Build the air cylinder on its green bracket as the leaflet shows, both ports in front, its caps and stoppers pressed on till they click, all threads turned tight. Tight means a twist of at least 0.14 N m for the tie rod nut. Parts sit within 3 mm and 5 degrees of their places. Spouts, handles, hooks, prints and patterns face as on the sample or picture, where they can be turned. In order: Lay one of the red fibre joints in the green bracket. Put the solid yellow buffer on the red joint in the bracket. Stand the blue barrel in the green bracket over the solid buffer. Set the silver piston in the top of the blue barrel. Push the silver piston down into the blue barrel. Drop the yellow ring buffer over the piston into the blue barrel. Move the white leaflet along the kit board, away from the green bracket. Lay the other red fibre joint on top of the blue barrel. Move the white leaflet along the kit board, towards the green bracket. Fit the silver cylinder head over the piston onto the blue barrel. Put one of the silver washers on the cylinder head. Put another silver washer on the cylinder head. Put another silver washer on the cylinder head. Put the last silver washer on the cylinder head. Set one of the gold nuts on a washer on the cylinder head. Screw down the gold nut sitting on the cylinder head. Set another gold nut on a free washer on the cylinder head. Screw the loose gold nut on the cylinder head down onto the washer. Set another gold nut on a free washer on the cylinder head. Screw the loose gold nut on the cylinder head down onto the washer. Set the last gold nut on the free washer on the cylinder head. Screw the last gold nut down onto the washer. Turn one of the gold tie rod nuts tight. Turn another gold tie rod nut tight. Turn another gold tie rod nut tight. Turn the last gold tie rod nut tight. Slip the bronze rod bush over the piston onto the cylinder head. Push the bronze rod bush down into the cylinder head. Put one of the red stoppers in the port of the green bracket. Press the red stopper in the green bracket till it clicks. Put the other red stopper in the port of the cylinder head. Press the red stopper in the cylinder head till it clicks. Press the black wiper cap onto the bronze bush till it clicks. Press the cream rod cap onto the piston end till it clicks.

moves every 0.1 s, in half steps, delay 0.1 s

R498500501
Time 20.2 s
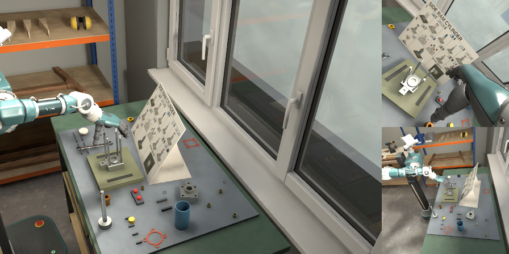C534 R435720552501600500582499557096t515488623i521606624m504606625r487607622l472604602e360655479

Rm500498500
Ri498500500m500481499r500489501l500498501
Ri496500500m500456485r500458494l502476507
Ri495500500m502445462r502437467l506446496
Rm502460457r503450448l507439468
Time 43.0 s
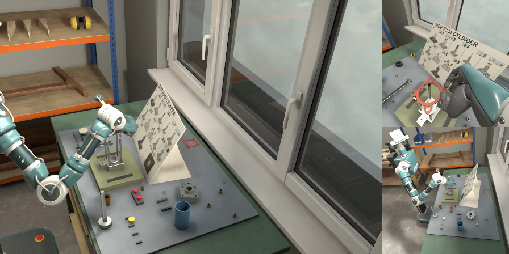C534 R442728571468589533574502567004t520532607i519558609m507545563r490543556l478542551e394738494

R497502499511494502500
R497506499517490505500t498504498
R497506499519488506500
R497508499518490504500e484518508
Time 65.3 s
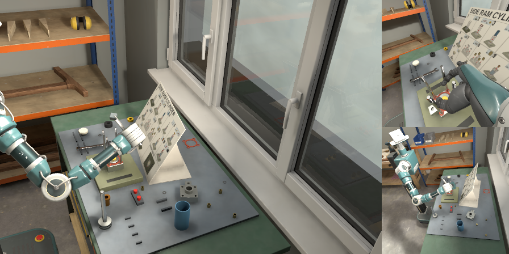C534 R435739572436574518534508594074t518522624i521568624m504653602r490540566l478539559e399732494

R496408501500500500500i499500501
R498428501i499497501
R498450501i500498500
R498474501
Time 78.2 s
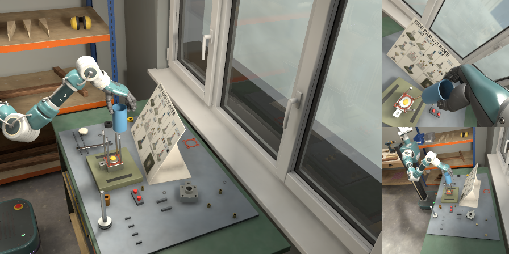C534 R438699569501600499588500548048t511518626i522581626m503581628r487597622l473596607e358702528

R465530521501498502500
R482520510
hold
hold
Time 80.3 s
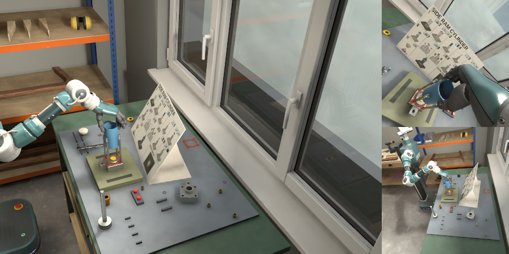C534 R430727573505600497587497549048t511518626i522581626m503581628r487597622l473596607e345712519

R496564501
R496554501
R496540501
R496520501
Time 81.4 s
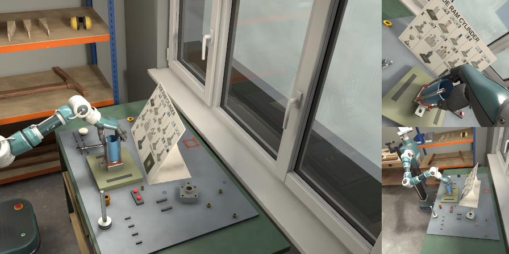C534 R431740573505600497587497548048t511518626i522581626m503581628r487597622l473596607e342717519

R496510501
R496508501
R496508501
hold
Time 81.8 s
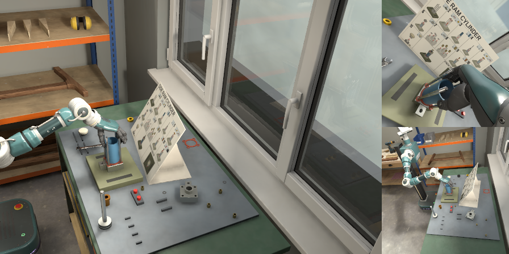C534 R431742573505600497587497548048t511518626i522581626m503581628r487597622l473596607e341718518

hold
hold
Rt503514498i499492499m500493499l500501500
Rt500499500i500499500m500499500l500501500
R496498501i500501500m500501500r500501500
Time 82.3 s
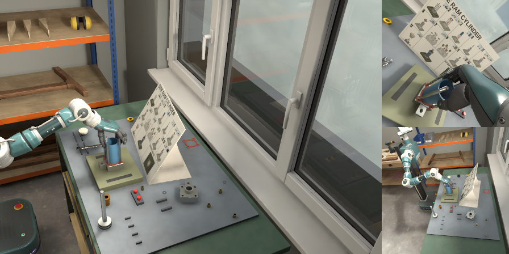C534 R431743573505600498587497548049t512517626i522581626m503581628r487597622l473596606e341718518

R496494501t499499500i500502500m500502500r500502500l500501499
R496484501t500499500i500502500m500503500r500503500l500503499
R498470501t500498500i500503500m500503500r500504500l500504498
R498448501t501491498i500508499m501505498r500508500l499508496
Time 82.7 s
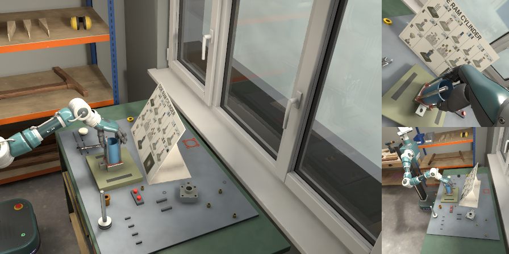C534 R430741573505600497587497548054t511515626i522584626m503584628r487599622l473597606e342717518

R498432501t502488498i499512499m501508498l499507496
R498428501t503489499i499511499m501507498
R498432501t502494500i499504500m500503499
R498446501t502498500i499499500m500499499
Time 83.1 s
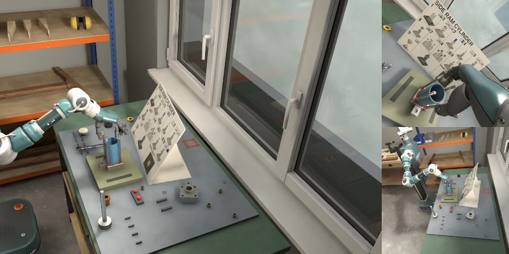C534 R430728573505600497587497549076t514503625i521596625m504592626r487606622l472602603e345712519

R498462501i500496500
R496480501t501501500i500496500l499502499
Ri500497500l500501499
Ri500498500l499500500
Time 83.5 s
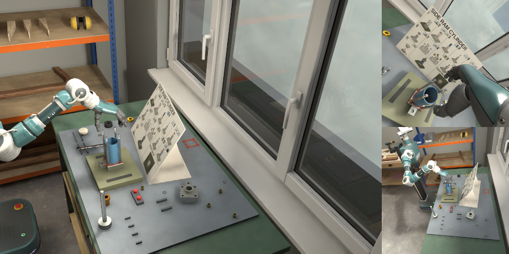C534 R430721573505600497587497549074t515503625i521592626m504591625r487607622l472603603e347710519

Rr500498500l500499501
Rr500497500
Rt500499500i500502500m500501500r500496500
R498498501t500494500i501507500m501505500r500479500l501492504
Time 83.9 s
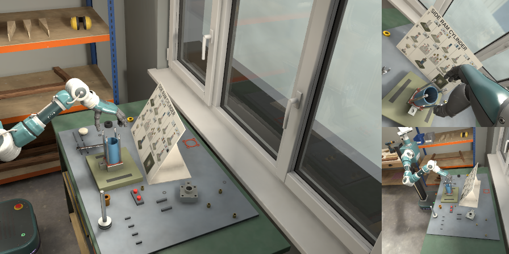C534 R430721573505600497587497549073t515503625i521591626m504591625r487604622l472601604e347710519

Rt500489500i502512500m502510501r501449485l503468504
Rt500487498i502511499m502513500r502443460l507442485
Rt500491498i502507499m502510500r502462447l506448457
Rr502487461l504475453
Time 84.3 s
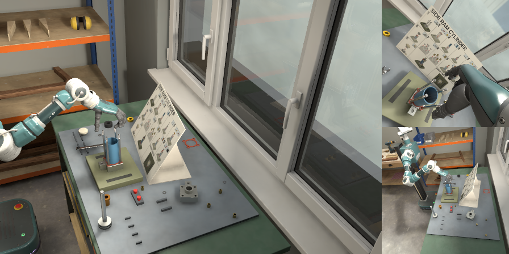C534 R431721573505600497587497549096t515491624i523603625m506603626r489545594l476551600e347710520

Rl500497472
Rr500500496l500501493
Rl501500498
R496496499t500508502i500494501m500497500l500500498
R496490495506504498500t500514502i500488501m500492500
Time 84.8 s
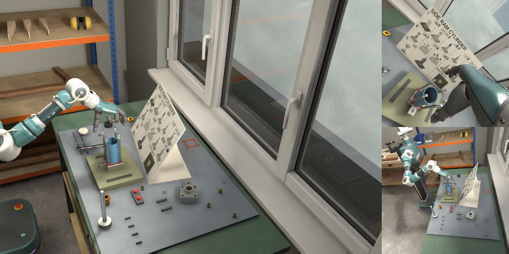C534 R431721573505600497587497549096t515488623i524605624m507606626r490540566l479539561e347710519

R498480488509510497500t500515501i500486501m500489500
R498474477516516497500t500511500i500488500m500489500
R498472469521520495500t500509500i500489500m500489500
R499478460525524493500t500511500i500489500m500488500
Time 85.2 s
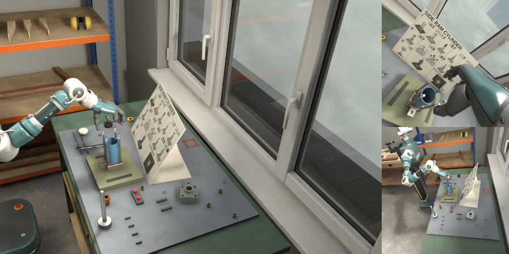C534 R431718569508600505591491541071t515505625i524588626m507593626r490540566l478539560e343710516

R499488454525526493500t500512500i500489500m500488500
R499498448525526493500t500509500i500488500m500488500
R499506443526526491500t500509500i500495500m500488500
R499510443526526491500t500502500i500495500m500494500
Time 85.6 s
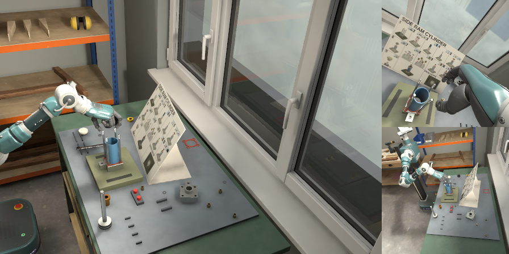C534 R431715560515596522596480521044t515517625i524574626m507578626r490540566l478539560e334715512

R499512443525526493500t500503500m500495500
R499510443525526493500t500502499i500497499m500498499
R499512443525526493500t501511498i499494499m500494498r500501498l501501498
R499512443525526493500t500503500i500498500m500498500r500500499l501500500
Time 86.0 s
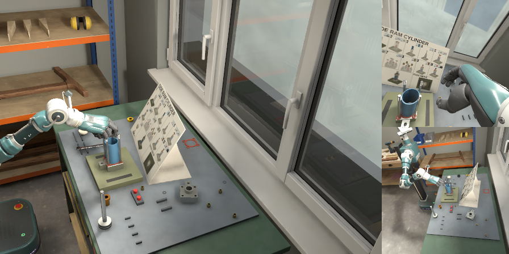C534 R432718548526590536596472498034t515522624i524570625m506571625r490540566l478539560e326727514

R499512443525526493500t501509498i499495499m500495499r500500498l501500499
R499512443525526491500t500497501i500503501m500502501r500500501l500500501
R497512444526526491500
R498512446527524493500t499495501i501504501
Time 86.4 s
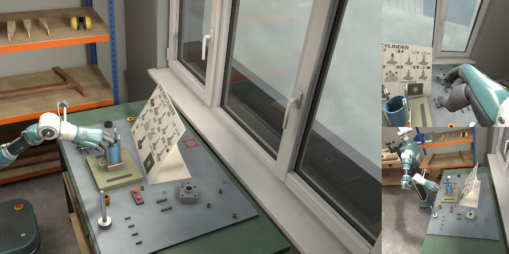C534 R433720536539580546592470475026t516527624i523568625m507569625r490540565l479539559e321736519

R498512446525524493500
R500512445525526493500
R500512445525526493500
R500510445525526493500
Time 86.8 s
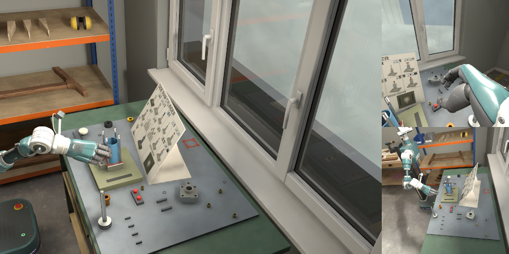C534 R433723524552568552584472453032t515524624i524571626m507570625r490540566l479539560e318742525

R498510446525526491500
R499512448526526491500
R499514448527526493500
R499512448525526493500
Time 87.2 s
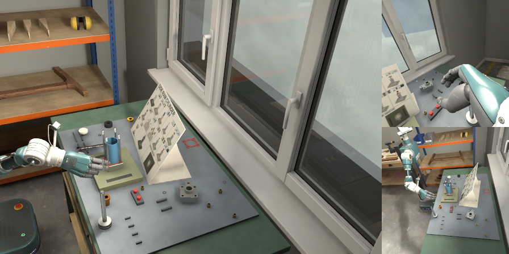C534 R434725513565555553572479434032t515524624i524571626m507570625r490540566l479539560e317747530

R498512446525526493500
R499512448525526493500
R499512449525526493500
R498518458523524494500
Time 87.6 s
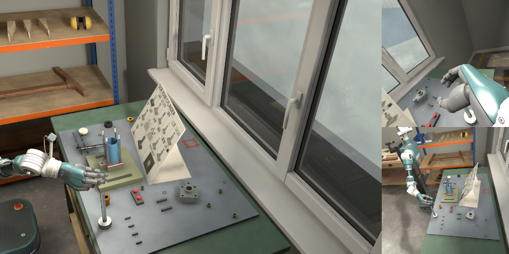C534 R434727501577542549557489419032t515524624i524571626m507570625r490540566l479539560e319749536

R500520468521520493500
R498520482515516495500
R499514490509512497500
R497508497
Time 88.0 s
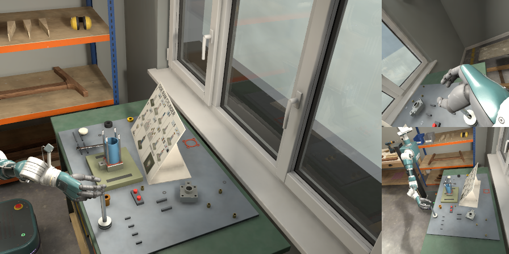C534 R435732495584532543546499411032t515524624i524571626m507570625r490540566l479539560e320751542

R497500499
hold
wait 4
R496496501
hold
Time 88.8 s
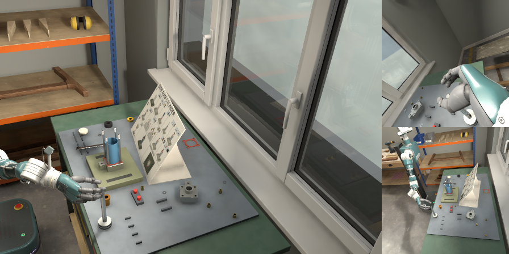C534 R435732494585531542544500410032t515524624i524571626m507570625r490540566l479539560e321752542

hold
R498500501
R501510502
R501524504502500499500
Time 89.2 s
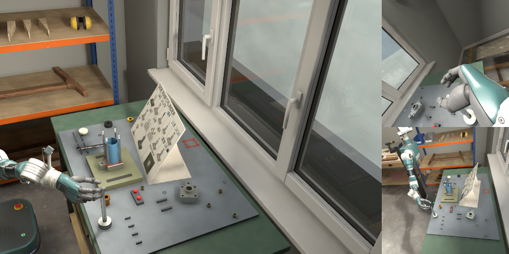C534 R435733494585531542544500410032t515524624i524571626m507570625r490540566l479539560e320752542

R501530504
R499530504
R499528503
R497526503
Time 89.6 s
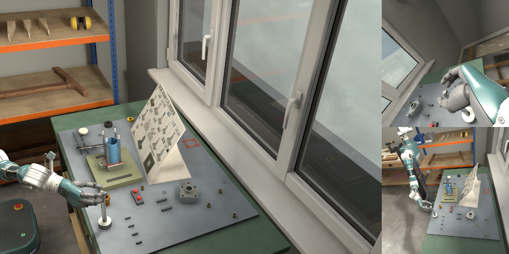C534 R436739495585531542544500410032t515524624i524571626m507570625r490540566l479539560e319753543

R496522501
R496520501
R498512501
hold
